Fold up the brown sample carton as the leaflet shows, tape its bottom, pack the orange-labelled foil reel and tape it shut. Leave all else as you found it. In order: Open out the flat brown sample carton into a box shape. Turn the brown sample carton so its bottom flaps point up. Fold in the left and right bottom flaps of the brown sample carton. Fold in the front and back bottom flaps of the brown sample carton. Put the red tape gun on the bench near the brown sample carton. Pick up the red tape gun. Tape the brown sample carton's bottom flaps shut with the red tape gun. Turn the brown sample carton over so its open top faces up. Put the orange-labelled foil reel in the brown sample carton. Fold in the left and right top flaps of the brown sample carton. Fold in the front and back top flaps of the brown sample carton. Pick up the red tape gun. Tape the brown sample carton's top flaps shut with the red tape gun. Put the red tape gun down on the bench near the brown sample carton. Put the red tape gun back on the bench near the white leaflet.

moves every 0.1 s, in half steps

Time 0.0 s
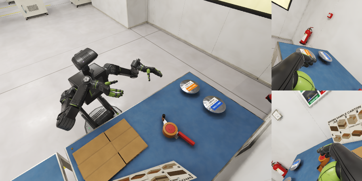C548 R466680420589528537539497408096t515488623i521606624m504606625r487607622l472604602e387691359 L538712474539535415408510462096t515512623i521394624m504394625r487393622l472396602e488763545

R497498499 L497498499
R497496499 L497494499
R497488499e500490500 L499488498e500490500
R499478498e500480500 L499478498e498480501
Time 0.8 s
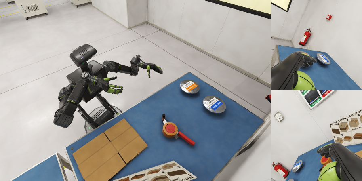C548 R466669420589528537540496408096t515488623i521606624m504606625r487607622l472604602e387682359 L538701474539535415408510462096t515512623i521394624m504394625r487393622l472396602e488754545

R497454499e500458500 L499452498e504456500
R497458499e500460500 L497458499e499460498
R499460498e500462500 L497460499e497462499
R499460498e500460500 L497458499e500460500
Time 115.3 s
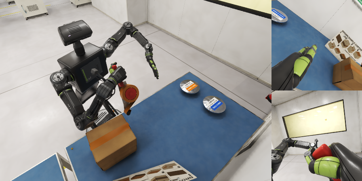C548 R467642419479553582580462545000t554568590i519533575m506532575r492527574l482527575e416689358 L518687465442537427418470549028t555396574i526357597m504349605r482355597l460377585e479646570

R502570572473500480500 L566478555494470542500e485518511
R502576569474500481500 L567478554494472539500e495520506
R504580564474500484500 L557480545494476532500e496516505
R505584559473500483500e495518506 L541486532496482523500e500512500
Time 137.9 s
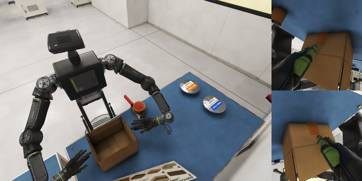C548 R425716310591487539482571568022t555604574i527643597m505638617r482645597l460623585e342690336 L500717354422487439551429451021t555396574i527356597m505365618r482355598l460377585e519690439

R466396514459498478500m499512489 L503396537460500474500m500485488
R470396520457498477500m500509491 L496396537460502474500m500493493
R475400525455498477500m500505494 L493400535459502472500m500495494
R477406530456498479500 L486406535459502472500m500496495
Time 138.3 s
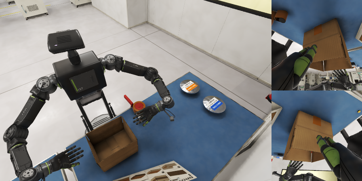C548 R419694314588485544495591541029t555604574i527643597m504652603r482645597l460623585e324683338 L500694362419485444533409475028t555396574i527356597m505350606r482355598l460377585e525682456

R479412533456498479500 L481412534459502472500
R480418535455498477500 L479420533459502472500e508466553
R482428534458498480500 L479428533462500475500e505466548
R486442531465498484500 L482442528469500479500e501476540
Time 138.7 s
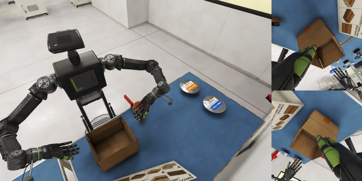C548 R414677321586487550509599509030t555604574i527643597m504653602r482645597l460623585e313677343 L495677369415487449513401504030t555396574i527356597m505347602r482355598l460377585e527675469

R491460522477498488500 L487462519480502485500e501484523
L493482508492502493500
R500496500 L497496501498500499500
R500498500 L500500500
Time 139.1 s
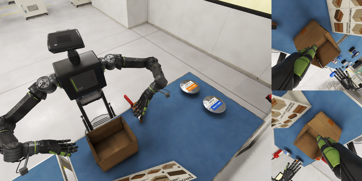C548 R413672324585488552514599499030t555604574i527643597m504653602r482645597l460623585e310675344 L493672371414488450506401513030t555396574i527356597m505347602r482355598l460377585e527672472

hold
hold
hold
R497496503 L499496504
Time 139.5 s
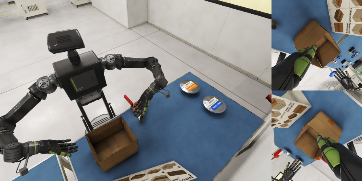C548 R413672324585488552514599499030t555604574i527643597m504653602r482645597l460623585e310675344 L494672371414488450506401513030t555396574i527356597m505347602r482355598l460377585e527672472

L499498504
L499498504
hold
hold
B499503501
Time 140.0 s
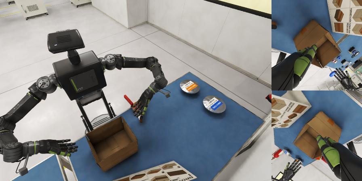C548 R413672324585488552515599499030t555604574i527643597m504653602r482645597l460623585e309675344 L494672372414488450506401513030t555396574i527356597m505347602r482355598l460377585e527672473

B496510504
B492521508
R505496510498500499500 B488532512
R508494513 B484542515
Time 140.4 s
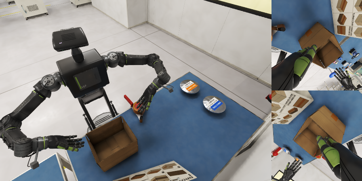C548 R423672333583488554515599499030t555604574i527643597m504653602r482645597l460623585e317675349 L502672383415488448505401513030t555396574i527356597m505347602r482355598l460377585e532672483

B480549518
B478554520
B477558522
B477559522
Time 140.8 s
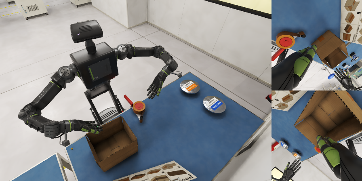C548 R446672356580488559515599500030t555604574i527643597m504653602r482645597l460623585e338675365 L522672411419488443505401514030t555396574i527356597m505347602r482355598l460377585e545672511

B477558522
B478554520
R497498501 B480549518
B483542515
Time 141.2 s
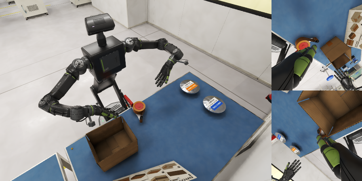C548 R467671380576488564515599501030t555604574i527643597m504653602r482645597l460623585e359675382 L540672439422488438504401514030t555396574i527356597m505347602r482355598l460377585e556672540

B487533513
B492522509
B496511504
hold
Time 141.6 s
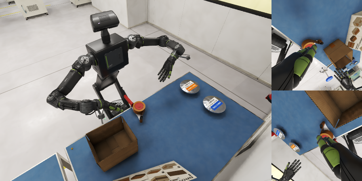C548 R474671388575488565515599501030t555604574i527643597m504653602r482645597l460623585e368675390 L545672449424488436504401514030t555396574i527356597m505347602r482355598l460377585e561672553

hold
hold
hold
hold
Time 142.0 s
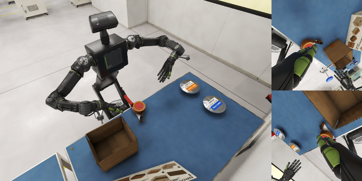C548 R473672387575488565515599501030t555604574i527643597m504653602r482645597l460623585e368675389 L544672447424488436504401514030t555396574i527356597m505347602r482355598l460377585e560672553

hold
hold
hold
Li500499498r500498498
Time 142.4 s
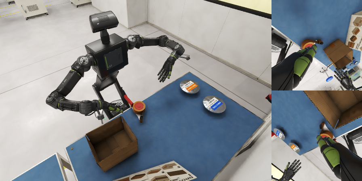C548 R473672387575488565515599501030t555604574i527643597m504653602r482645597l460623585e368675389 L545672448424488436504401514030t555396574i527356597m505347602r482355598l460377585e560672553

Lt504502502i500501501m500501501
Lt520521513i498510510m500508507r501500500
Lt521550531i496521519m499519515r502508509l502503504
Lt497578545i495530523m499528518r504524519l505508509
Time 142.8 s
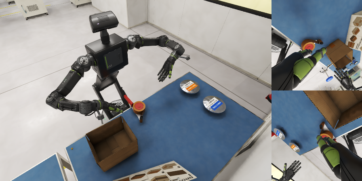C548 R473672387575488565515599501030t555604574i527643597m504653602r482645597l460623585e368675389 L545672448424488436504401514046t576426594i524370610m504359613r483359602l461378587e560672553

Lt453591539m499536516r504532520l509514514
Lt442571521m500525509r503527514l509515513
Lt459539504i499510504m500516504
Lt484518497m500507501r501508503l503505504
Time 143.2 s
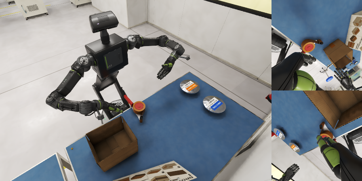C548 R473672387575488565515599501030t555604574i527643597m504653602r482645597l460623585e368675389 L544672448424488436504401514096t522507625i521393624m504390625r487390620l471396602e560672553

Lt491503499i500504502m500505500r501505501l502502501
L511506513503496499500t494488500i500511501m500514500r500515501l501508504
L528518528505490498500i500511500l501508504
L544528546508482498500t499489500i500512500m500512500r500512500
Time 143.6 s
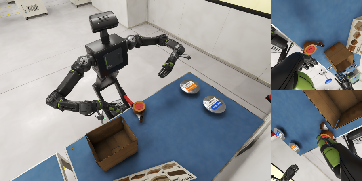C548 R473672387575488565515599501030t555604574i527643597m504653602r482645597l460623585e368675389 L548674450426490433503401512080t516499625i521405626m504403625r487403622l472402606e559671556

L556534557511478497500t499491499i500510499m500512500r500511500l501507503
L562538562513478498500t500489500i500512500m500512500r500512500l500513503
L565540562513476498500t500489500i500512500m500512500r500512500
L563542561514476496500t500496500i500506500m500505500r500505500
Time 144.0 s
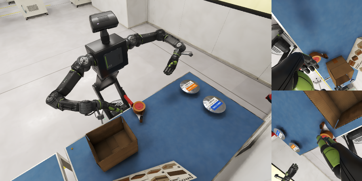C548 R473672387575488565515599501030t555604574i527643597m504653602r482645597l460623585e368675389 L564684465441499419499400502052t515486625i521420625m504418625r487418622l472416609e554665569

L561542560514476496500t500498500i500504500m500505500r500505500l500504500
L561540560513476498500t500498500m500504500l500503500
L562538558514476496500t500495500i500504500m500502500r500503500
L563540561515476497500t500498500i500501500m500502500
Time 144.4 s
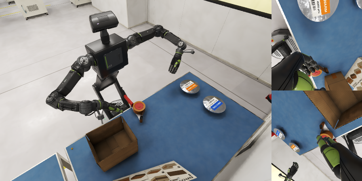C548 R473672387575488565515599501030t555604574i527643597m504653602r482645597l460623585e368675389 L578694477456509410497400492046t515483625i521424625m504422625r487421622l472419609e550658576

L561540560514476499500t500493499i500504499m500502499
L562540558513476498500t500501500i500499500m500501500
L562542558514476496500
L562540558514474496500
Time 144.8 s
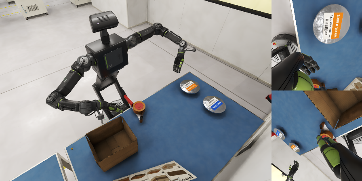C548 R473672387575488565515599501030t555604574i527643597m504653602r482645597l460623585e368675389 L593704490474519405498402481045t515483624i521424625m504423625r487422622l472420609e548655579

L559540559514474496500
L562540558514476496500
L562540558514476496500
L562540558514476496500
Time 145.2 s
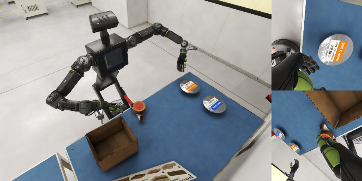C548 R473672387575488565515599501030t555604574i527643597m504653602r482645597l460623585e368675389 L608713503492529405499404471046t515484624i521423625m504423625r487422622l472420609e548655579

L560540557514476499500
L555536550513476498500
L545530542511480497500
L528520528508488498500
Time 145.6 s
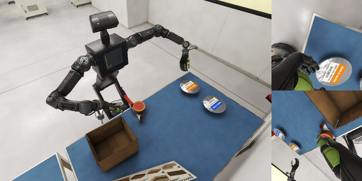C548 R474672387575488565515599501030t555604574i527643597m504653602r482645597l460623585e368675389 L621721514507537407503407463046t515484624i521423625m504423625r487422622l472420609e549658577

L510506512503494499500
hold
hold
hold
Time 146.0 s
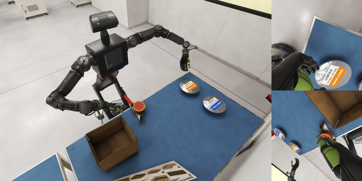C548 R473672387575488565515599501030t555604574i527643597m504653602r482645597l460623585e368675389 L621722515508537408504407463046t515484624i521423625m504423625r487422622l472420609e550659577

hold
hold
L499496497
hold
hold
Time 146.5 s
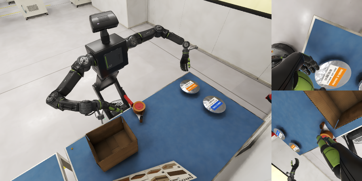C548 R474672387575488565515599501030t555604574i527643597m504653602r482645597l460623585e368675389 L622722514508537408504407463046t515484624i521423625m504423625r487422622l472420609e550659577

L496500500
L496522495
L498546490
L499566486
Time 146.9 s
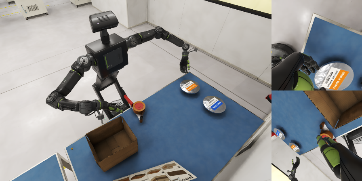C548 R473672387575488565515599501030t555604574i527643597m504653602r482645597l460623585e368675389 L621727513508537408504407463046t515484624i521423625m504423625r487422622l472420609e551662575

L500576484
L497582480
L498576478
L500550470e509534471
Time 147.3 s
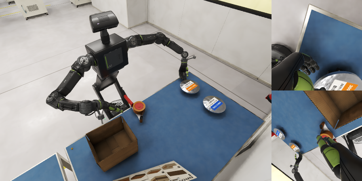C548 R474672387575488565515599501030t555604574i527643597m504653602r482645597l460623585e368675389 L622746508508537408504407463046t515484624i521423625m504423625r487422622l472420609e553673569

L501522464e510520473
L501506460
L500504462
L500502466
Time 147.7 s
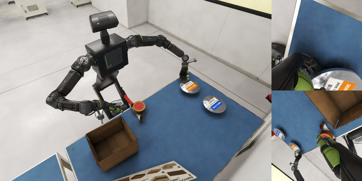C548 R473672387575488565515599501030t555604574i527643597m504653602r482645597l460623585e368675389 L623749500508537408503407463046t515484624i521423625m504423625r487422622l472420609e555677564

L500500475
L499500486
hold
hold
hold
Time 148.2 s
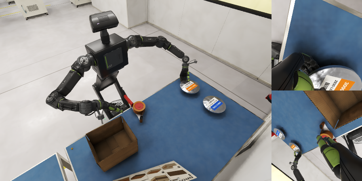C548 R473672387575488565515599501030t555604574i527643597m504653602r482645597l460623585e368675389 L623749497508537408503407463046t515484624i521423625m504423625r487422622l472420609e555678562

Lt500495500i500505500m500505500r500505500l500504500
hold
Lt500495500i500505500m500505500r500505500l500504500
Lt500496500i500505500m500505500r500505500l501505500
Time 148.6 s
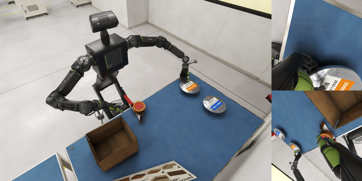C548 R473672387575488565515599501030t555604574i527643597m504653602r482645597l460623585e368675389 L623749497508537408503407463036t515479625i521428625m504428625r488427622l472424609e555678562

Lt500496500i500505500m500505500r500505500
Lt500496500i500505500m500505500r500505500l500505500
Lt500495500i500505500m500505500r500506500l500504500
Lt500495500i500505500m500505500r500506500l500505500
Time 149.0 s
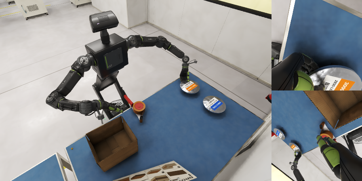C548 R473672387575488565515599501030t555604574i527643597m504653602r482645597l460623585e368675389 L623749497508537408503407463025t515474625i521435625m504434625r488434622l472430609e555678562

Lt500495500i500505500m500505500r500506500l500505500
Lt500500499i500505500m500505500r500506500l500505500
Lt500501500i500505500m500505500r500506500l500505500
Li500505500m500505500r500506500l500506500
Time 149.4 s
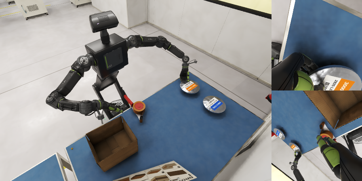C548 R473672387575488565515599501030t555604574i527643597m504653602r482645597l460623585e368675389 L623749497508537408503407463018t515474624i521441625m504440625r487441622l472436609e555678562

Li500505500m500505500r500506500l500506500
Li500505500m500505500r500504500l500506500
L498496499i500505500m500505500r500500499l500506500
Li500505500m500505500l500506500
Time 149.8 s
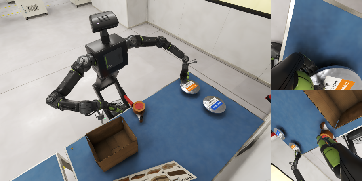C548 R473672387575488565515599501030t555604574i527643597m504653602r482645597l460623585e368675389 L623749497508537408503407463015t515476625i521446626m504446626r487444622l472443610e555678562

Lt501484496i500505497m500502498r500503499l501506500
Lt502472491i499510495m500504497r500502499l501502499
Lt503463486i499514493m501505496r501503499l501502499
L499490502t503466487i499515493m501507496r501503499l502503499
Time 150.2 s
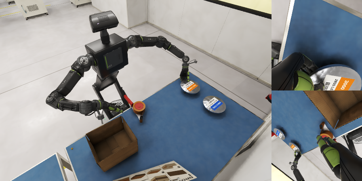C548 R473672387575488565515599501030t555604574i527643597m504653602r482645597l460623585e368675389 L623749496508537407503407463011t516472624i521446625m504446625r487445621l471445610e555678562

L499478502i498516492m501508496l502503499
L497464501i497517492
L497452501t501468487r500503499
L492440494501504498500t501470488
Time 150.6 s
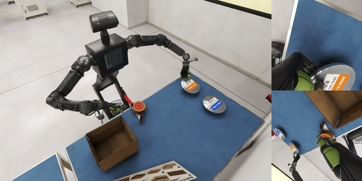C548 R474672387575488565515599501030t555604574i527643597m504653602r482645597l460623585e368675389 L623741496508538408503407463009t517471624i521446625m505447624r488447621l473447609e555674564

L485426485502512496500
L477414474502518496500
L471410469504520497500
L468408467505522496500
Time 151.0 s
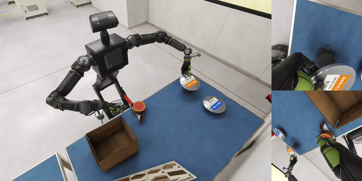C548 R473672387575488565515599501030t555604574i527643597m504653602r482645597l460623585e368675389 L617723491497540409496408460009t517471624i522446625m505447624r488447621l473447609e555668567

L467408464503524495500
L467408464503524495500
L464410461505524496500t500469487m500506497r500502499
L459416458505526496500
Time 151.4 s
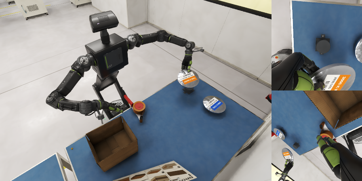C548 R473672387575488565515599501030t555604574i527643597m504653602r482645597l460623585e368675389 L610707484484543411487410458009t516471624i522446625m505447624r488448621l473447609e556666565

L455422453504526497500
L449432448504526497500
L441440441503526495500e518492462
L435452438503526495500e517492459
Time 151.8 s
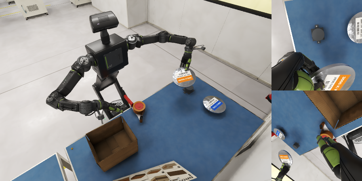C548 R474672387575488565515599501030t555604574i527643597m504653602r482645597l460623585e368675389 L597691470467548419475412459009t516471624i522446625m505447624r488448621l473447609e560665558

L431458438505526496500e516500454
L432464436505526496500
L431466434504526497500
L428466435504524497500
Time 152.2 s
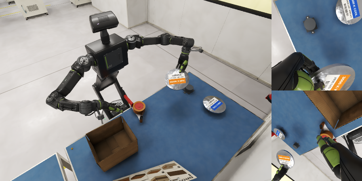C548 R473672387575488565515599501030t555604574i527643597m504653602r482645597l460623585e368675389 L582684456453552429464415461009t516471624i522446625m505447624r488448621l473447609e563665546

L428466435503524495500
L428466435503526495500
L427466434504526497500m500505498r501503499l501501500
L428468432504524497500
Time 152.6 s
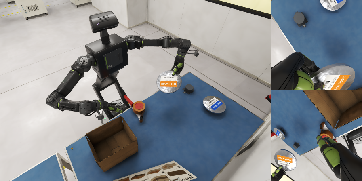C548 R473672387575488565515599501030t555604574i527643597m504653602r482645597l460623585e368675389 L568678443444556439456417466009t516471624i522446625m505447624r488448621l473447609e565663530

L426468431504524497500e498468415
L427466434505524496500e493460419
L427466434503524495500e486452420
L432472441502522496500e483454425
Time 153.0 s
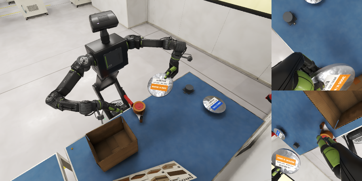C548 R473672387575488565515599501030t555604574i527643597m504653602r482645597l460623585e367675390 L549671426435560454446420472009t516471624i522446625m504447624r488448621l474447609e563655512

L442474451501520498500e481464438
L461482468501514498500e484472458
L483490489
L499496502t499469487m500505498l500501499
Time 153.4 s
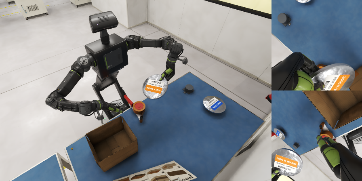C548 R473672387575488565515599501030t555604574i527643597m504653602r482645597l460623585e367675389 L542668420432562460443422476009t516471624i522446625m504447624r488448621l474448609e560649503

hold
hold
hold
hold
L500498504
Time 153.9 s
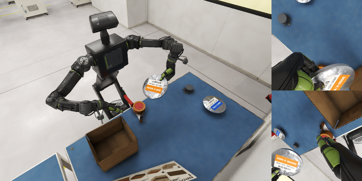C548 R473672387575488565515599501030t555604574i527643597m504653602r482645597l460623585e367675389 L543668420432561460443421476009t516471624i522446625m504447625r488448621l474448608e560649503

L502498505
hold
hold
hold
hold
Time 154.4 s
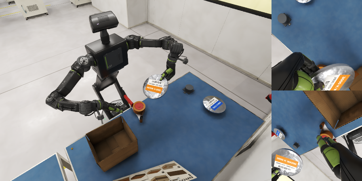C548 R473672387575488565515599501030t555604574i527643597m504653602r482645597l460623585e367675389 L543668420432561460443421476009t516471624i522446625m504447625r488448621l474448608e561649504

B501495498
B503485495
Lt499469488m500504499r500504498 B505475492
B507466489
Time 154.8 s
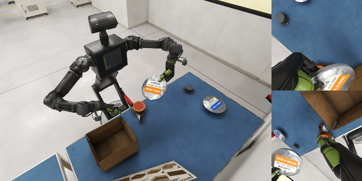C548 R469671383576488564515599501030t555604574i527643597m504653602r482645597l460623585e362675386 L539668416431561460443421477009t516471624i522446625m504447625r488448621l474448608e557649497

B509457486
B510450484
B511446483
B511444482
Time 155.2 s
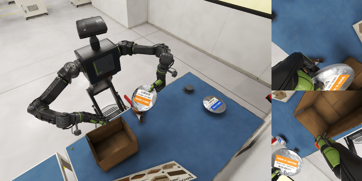C548 R452672366578488561515599501030t555604574i527643597m504653602r482645597l460623585e343675373 L523668396430561463442421479009t515471624i522446625m504447625r488448620l474448608e543649475

B511444482
B511444482
B511447483
B510452484
